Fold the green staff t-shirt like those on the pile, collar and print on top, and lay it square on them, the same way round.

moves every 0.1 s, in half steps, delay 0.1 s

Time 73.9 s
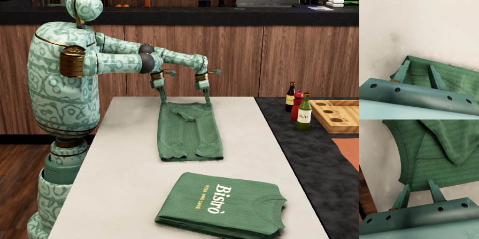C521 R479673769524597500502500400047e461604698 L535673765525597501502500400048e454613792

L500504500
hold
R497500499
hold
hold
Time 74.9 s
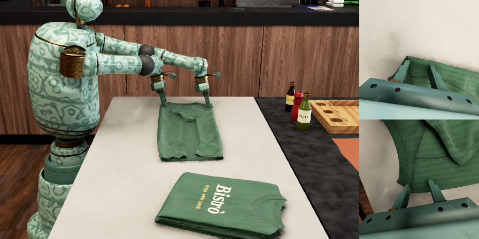C521 R479676769524597500502500400047e460606699 L535676765525597501502500400048e455613792

hold
L500502500500502500500
R500504500
hold
hold
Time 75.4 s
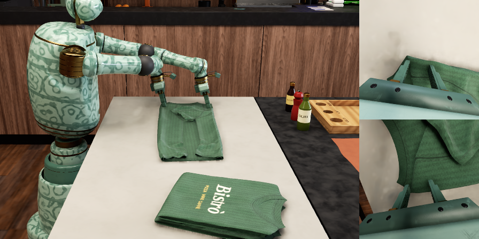C521 R479676769524597500502500400047e460606699 L535676765526597500501500400048e455613792

hold
Le502488499
hold
R500504500497500499500 L500502500498500501500
R500506500496500499490 L500504500496500499490
R499506498496500499490 L499504498496500499490
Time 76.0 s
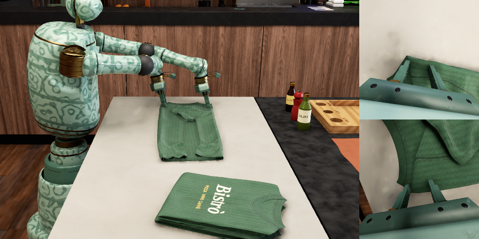C521 R479676769524597499502498400045e459606700 L535676765526597499501498400038e455611792

R501506496498500501490 L499504498498500501496
R499506492 L501504496
R501506491498500501492 L500504494500500500493
R501506491 L500502494
R500506494500500500494 L499504496502500499495
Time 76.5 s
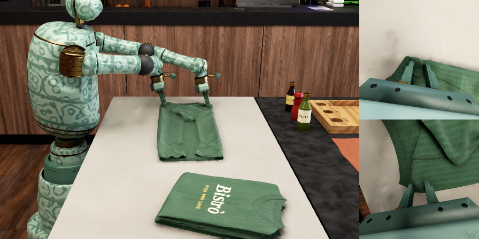C521 R479676768524597498502498400028e460606699 L535676764526596497502497400028e455611792

R501506491 L500504494
R501506491498500501493 L499504492501500502493
R501506491 L499504492
R499506492498500501493 L500504494500500500493
R501506489 L500504494
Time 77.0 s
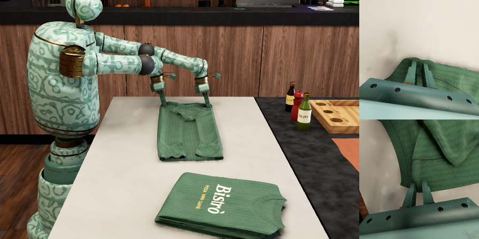C521 R479676766524597498502497400010e461606697 L535676762526597498501497400009e455611790

R501506491500500500495 L500504494500500500495
R501506491500500500495 L500504494
R499506492 L500504494
hold
hold
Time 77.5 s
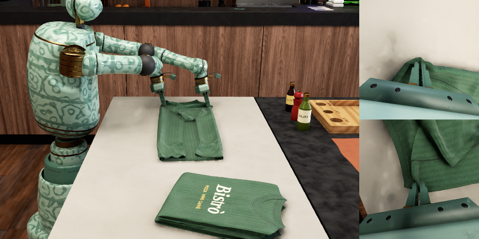C521 R479676765524597498502498400006e462605696 L535676761526597498502497400004e455611789

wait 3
R501494496500502500500 L499494496504500499500
R500484494504502499500 L499484496506500498500
R501476491506500498500 L500476494505500496500
R499470492506500498500 L499470492505500496500
R499470492504500499500 L499468492505500496500
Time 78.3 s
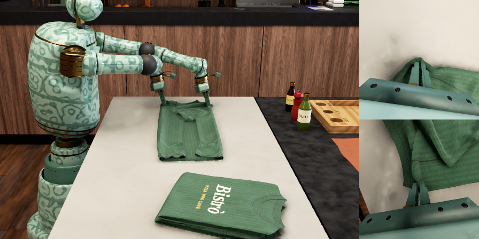C521 R480673764525597501501501400006e464603692 L535673760528596501502500400004e455609790

R499472492504500501500 L499470492505500496500
R499470490506500500500 L499472490505500496500
R498468488506500498500 L501470489507500496500e505476496
R498468488506500498500 L500466487507500496500
R498468488506500500500 L500466487507502496500
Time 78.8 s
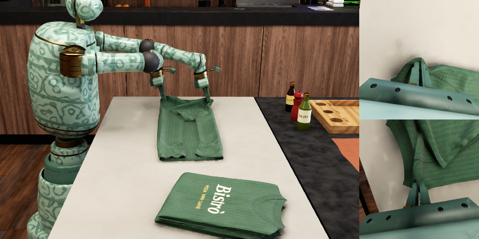C521 R479665761526596505501505400006e467599686 L536665757531595506502506400004e456604790

R499466485506500500500 L499466485507502496500
R499466484508500498500 L501466483507500496500
R500464481508500498500 L500466479507500496500
R500464479508500499500 L500466479507502496500
R499464477506500500500 L500464479509502495500
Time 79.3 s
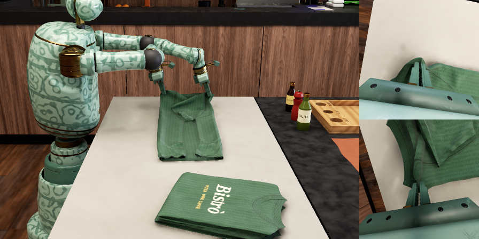C521 R480657757527595512502512401006e470594678 L536657753535593511501511401004e457599788

R499462477506500498500 L499462477509500495500
R498462475506500498500 L500460475507500496500
R498462473508500499500 L500460475507500496500
R498460473508502499500 L500460473507500496500
R498462475506502498500 L500462475507500496500
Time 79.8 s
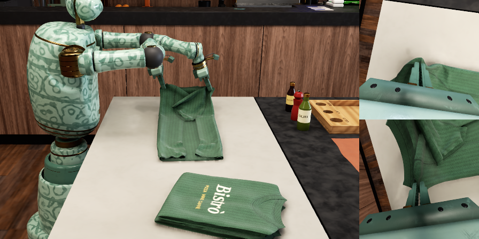C521 R479647751528594518502519402006e472590668 L536647747539591517502518402004e458594782

R499476484504500499500 L499476484505502496500
L500490494
R500500500
hold
hold
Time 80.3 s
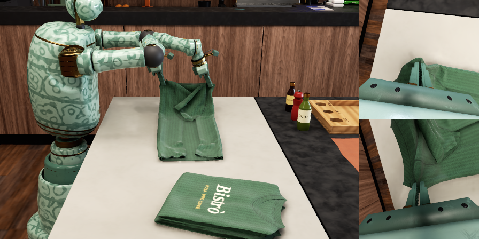C521 R480643748529594520502521402006e473588665 L536643744540589520501521402004e458593780

L498498501
hold
hold
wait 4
B500496500
B499488500
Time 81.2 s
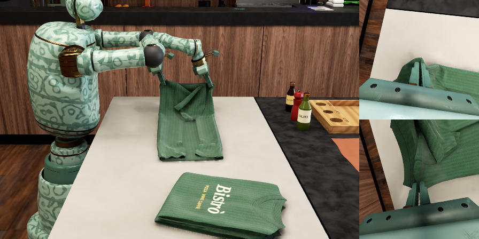C521 R480643748529594520502521402006e473588665 L536643744540589519501521402004e458593779

B497479500
B496470500
B496461500
B495454501
B494448501
